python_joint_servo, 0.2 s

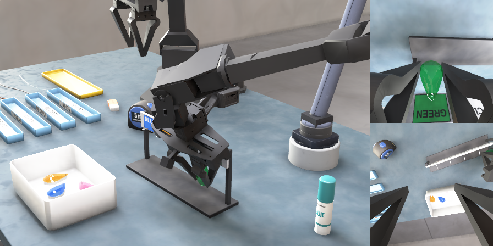R joints 51 13 68 -1 101 55, 322 -148 1052, 0 -3 -100, 7 100 -3, 66. L joints 52 34 75 24 79 -123, 290 46 861, -39 -16 -91, 21 -97 8, 28. Camera 691 732 1292, -44 -81 -38, -88 48 -1
right.servo_j([0.899, 0.219, 1.191, -0.020, 1.754, 0.963])
right.gripper.move(0.066)
left.servo_j([0.904, 0.588, 1.318, 0.421, 1.383, -2.151])
left.gripper.move(0.028)

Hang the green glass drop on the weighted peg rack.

left.servo_j([0.906, 0.587, 1.319, 0.421, 1.381, -2.151])
left.gripper.move(0.024)
